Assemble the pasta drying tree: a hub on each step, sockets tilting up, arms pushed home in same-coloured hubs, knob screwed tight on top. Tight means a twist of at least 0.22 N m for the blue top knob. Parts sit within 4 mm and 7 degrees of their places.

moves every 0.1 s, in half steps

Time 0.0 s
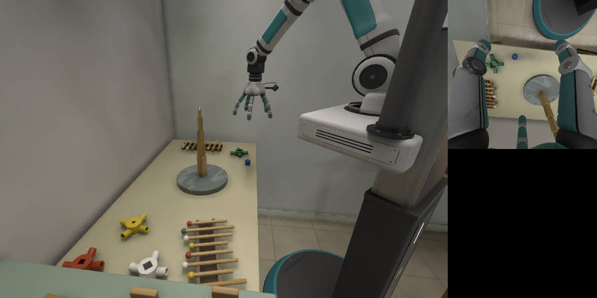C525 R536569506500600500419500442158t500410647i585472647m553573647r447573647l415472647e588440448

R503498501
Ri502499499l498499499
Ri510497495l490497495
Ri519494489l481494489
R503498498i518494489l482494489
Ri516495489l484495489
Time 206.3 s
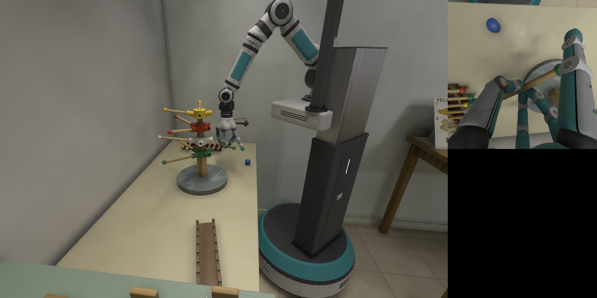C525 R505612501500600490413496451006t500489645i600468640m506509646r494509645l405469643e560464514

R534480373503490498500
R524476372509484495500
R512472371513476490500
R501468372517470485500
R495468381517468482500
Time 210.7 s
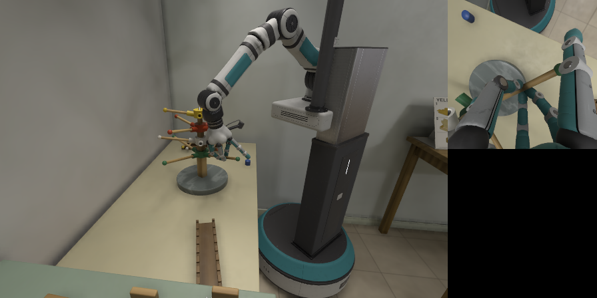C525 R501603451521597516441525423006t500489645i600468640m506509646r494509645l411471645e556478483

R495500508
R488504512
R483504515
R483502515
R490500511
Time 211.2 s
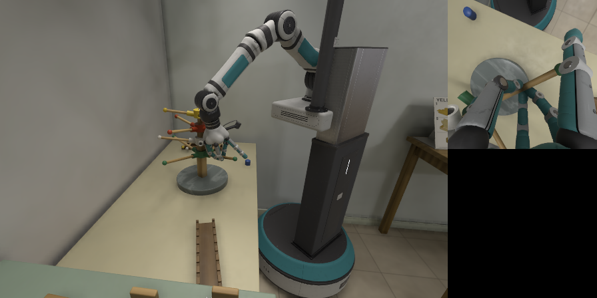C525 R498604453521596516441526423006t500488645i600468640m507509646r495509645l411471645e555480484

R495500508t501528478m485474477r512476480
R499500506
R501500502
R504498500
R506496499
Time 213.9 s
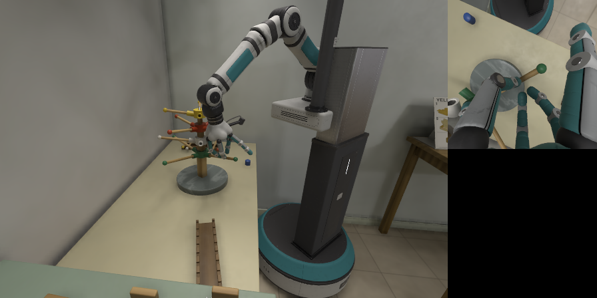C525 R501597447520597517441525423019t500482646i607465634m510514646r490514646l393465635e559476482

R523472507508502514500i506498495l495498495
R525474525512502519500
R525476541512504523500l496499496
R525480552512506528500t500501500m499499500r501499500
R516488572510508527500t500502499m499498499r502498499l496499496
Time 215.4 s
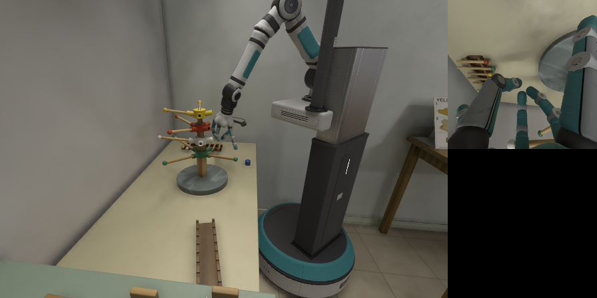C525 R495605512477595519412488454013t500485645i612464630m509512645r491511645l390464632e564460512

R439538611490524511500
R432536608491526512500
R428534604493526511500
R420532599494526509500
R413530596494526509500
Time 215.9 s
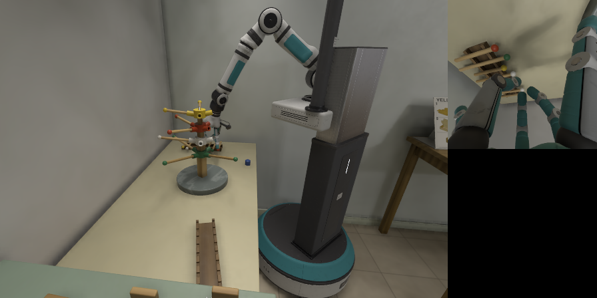C525 R475616543472595516405475480017t500483647i612464630m510514646r490513646l387463629e550473527

R411530592495526508500
R411530588495526508500
R416528580495524508500
R422524572497522507500
R437518558498518504500
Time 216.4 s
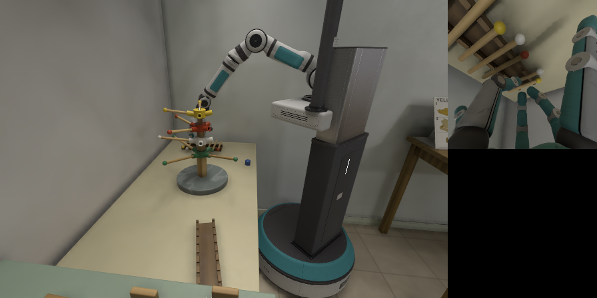C525 R454624564471594518405470501017t500483647i612464630m510514646r490513646l387463629e540492539

R452514544498514504500
R470508528498508504500
R484504517499506503500
R493498507
R498498501
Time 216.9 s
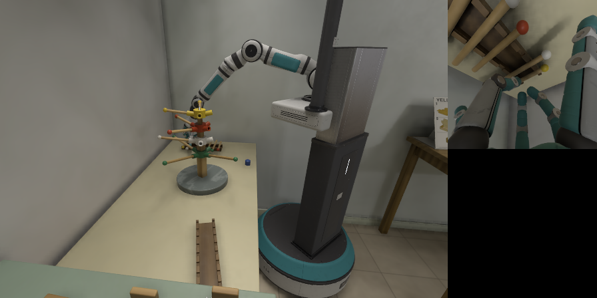C525 R444627573471594519406468511017t500483647i612464630m510514646r490513646l387463629e537500542

hold
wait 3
R503496498
hold
hold
hold
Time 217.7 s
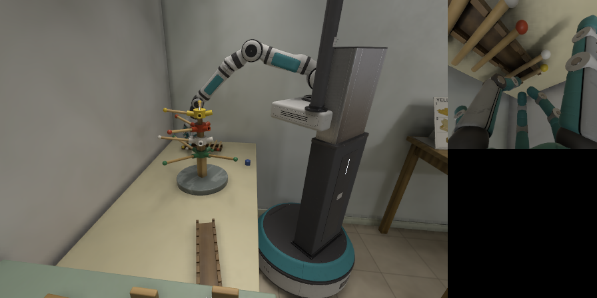C525 R444627573470594519406468511017t500483647i612464630m510514646r490513646l387463629e537500542

R502504499
R502514499
R502528499
R502538499
R503542498
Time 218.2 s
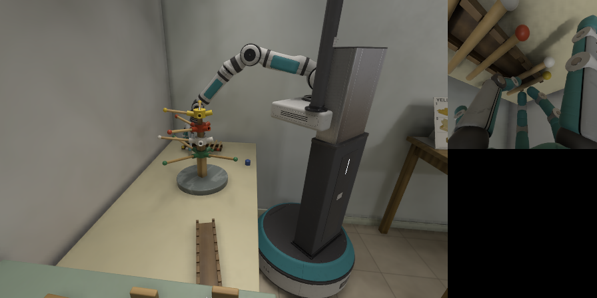C525 R444634573471594519406468511017t500483647i612464630m510514646r490513646l387463629e535505542

R502536499
R503526501
R503514501t500502499m500499500r501500500
R503504501t500506500m498496501r503497501
R502500499498502501500m498496500
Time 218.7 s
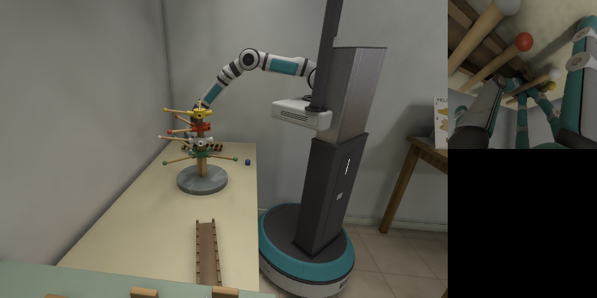C525 R444640573470594519406468511013t500486647i612464630m509512647r491512647l387463629e534510543

Rt500505500m497496500r503496500
R503498501500500500500t500502499m499498499r501498499
Rt500514491i499500501m492490493r507489492l501501501
Rt500525481i496501503m486481484r514481484l504502504
Rt500532473i493502506m482475477r518475477l507502506
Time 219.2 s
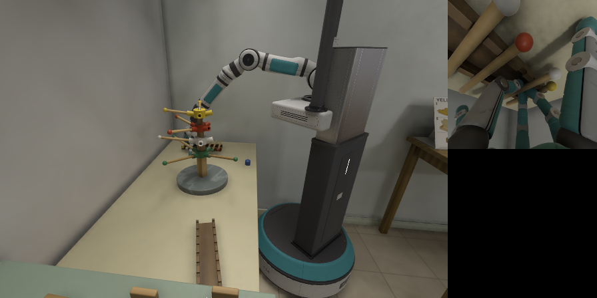C525 R444640573470594519406468512008t500489646i610464632m507511646r493511646l389464631e534510543

Rt500531475
R502494499t500529476i494502505r516475478l506502505
R502488499i494502505m484475478l506502505
R503478498i494502505r515475478l506502505
R503460498
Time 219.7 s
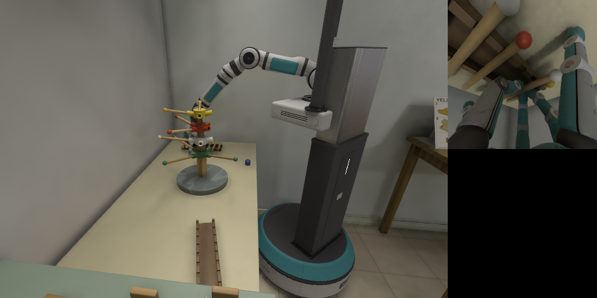C525 R444637573470594519406468512007t500490645i601467639m506511646r494511646l398467639e534509542

R507446496
R521444485501498502500
R535444469
R552438454502496503500
R565430441502496503500t500528477m485474478r515474478
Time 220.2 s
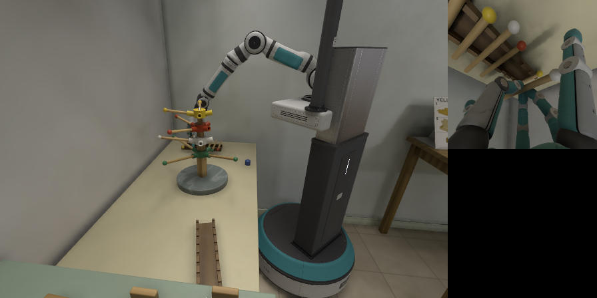C525 R450624567468593519406466510007t500490645i600467640m506511646r494511646l400467640e540492539

R574424433504496502500
R579422430504496502500
R580420427501494502500
R579422426501494502500
R578426424504496502500
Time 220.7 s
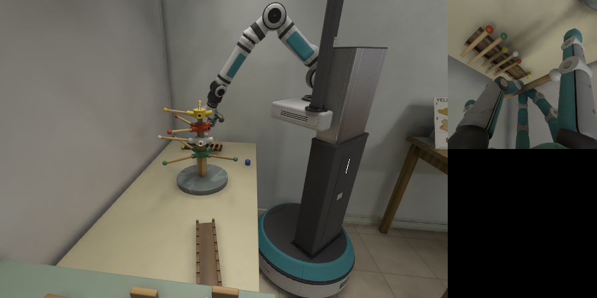C525 R472601546464591520407463504007t500490645i600467640m507511646r494511646l400467640e557466528

R574430419504496502500
R570434412501496502500
R568442404501496502500
R565450396501494502500
R559458390501494502500m486474478r514474478
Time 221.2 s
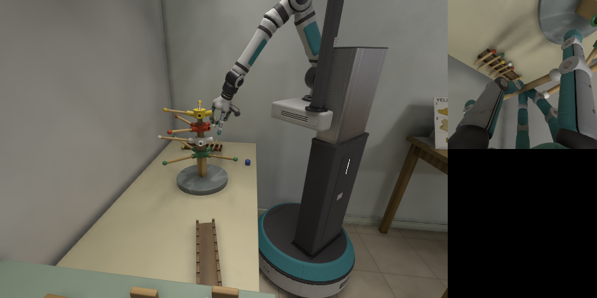C525 R490585521461590520408460499007t500490645i600467640m507511646r494510646l400467640e577451517

R551468384500496500500
R545478378498496501500
R538488375498494501500
R532496372498494501500
R524504372496496500500
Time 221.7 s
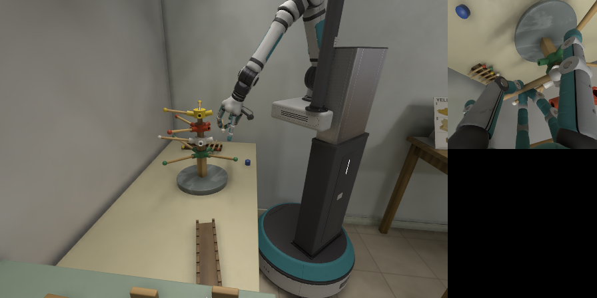C525 R500582488459589518409459495007t500490645i600467640m507510646r494510646l400467640e587448507

R519506371496496500500
R510508372494496501500
R504508373492496503500t500528478r513473478
R493508382490496504500
R481506394489496505500
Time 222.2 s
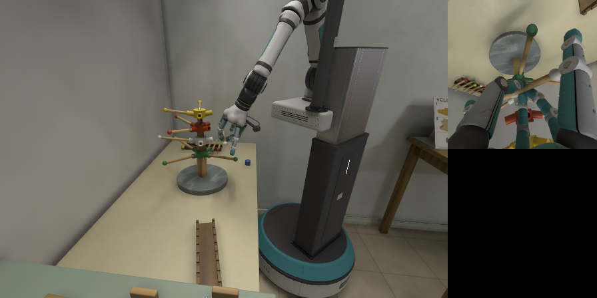C525 R501584454456589512410456495007t500490645i600467640m507510646r494510646l400467640e583453493

R466504411486496504500
R455502427486498504500
R442500440483500503500
R433498449482500504500
R436498462483498506500
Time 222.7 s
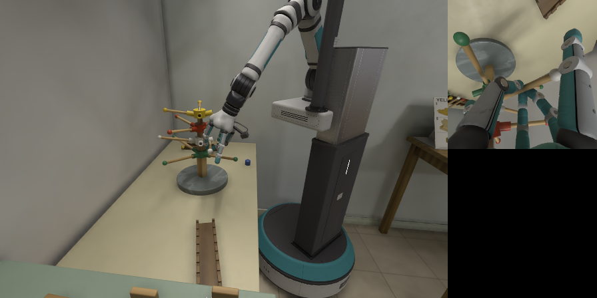C525 R486585436453588499412453500007t500490645i600467640m507510646r494510646l400467640e576461486

R445498473484498505500m487473478
R463500493
R477502509494500501500
R489502521
R497504521498500501500
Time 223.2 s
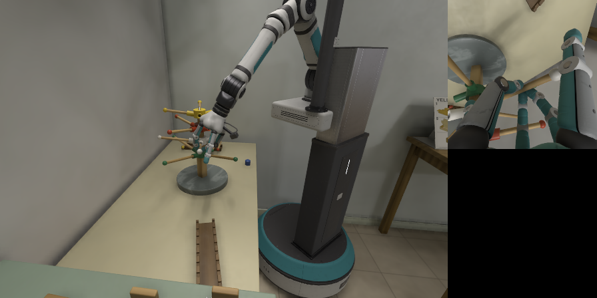C525 R478586436452587493413452503007t500490645i600467640m507510646r494510646l400467640e571463486

R501502513
hold
hold
R501498502
Rr512473478
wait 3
R500498504
hold
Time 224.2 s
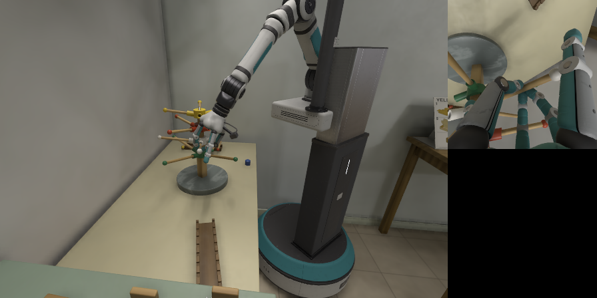C525 R478586437451587493413451503007t500490645i600467640m507510646r494510646l400467640e571463486

hold
hold
R499502503504504500500
R499504506510506501500
R499502506
R500500507
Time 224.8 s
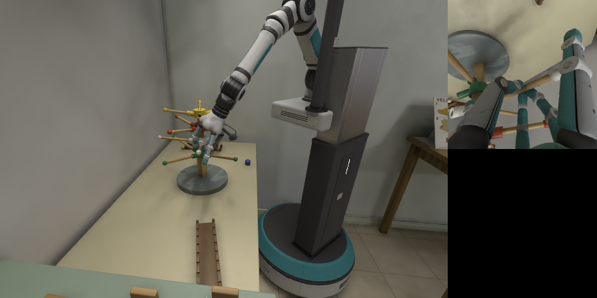C525 R478587437451587498413451503007t500490645i600467640m507510646r494510646l400467640e570464485

R501498509
R501500509
R501500509
R502500511
hold
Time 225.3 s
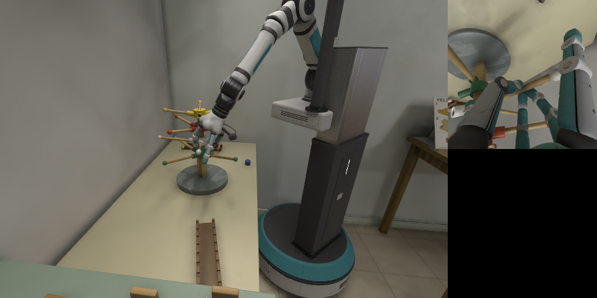C525 R478587439451587498413451503007t500490645i600467640m507510646r494510646l400467640e570464486

R500498504m488473478r511472478
hold
hold
R501502509
R501504516
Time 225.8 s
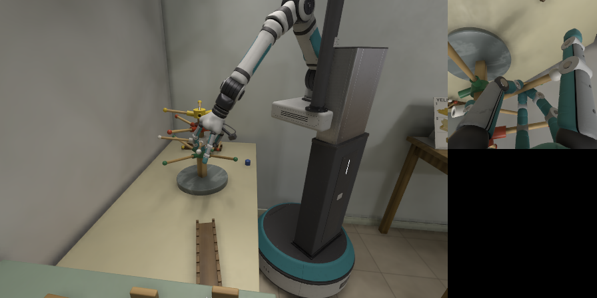C525 R478588441451587498413451503007t500489645i600467640m507510646r493510646l400467640e570464486

R500504519
R500504519
R501504521
R500502519
R500500514
